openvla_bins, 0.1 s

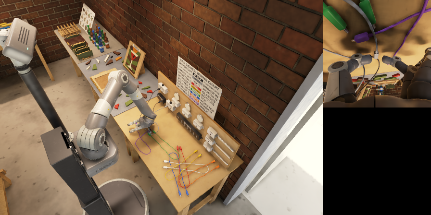R -153 152 1779, -24 31 92, -93 19 -31, 24, tips 0 -25 158, 30 125 157, 0 23 160, -30 124 158. Base. Camera 2280, 0 -67 -74

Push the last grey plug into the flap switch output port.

128 129 130 128 128 128 41 128 128 128 128 128 128 128 128 128 128 128 128 128 128 128
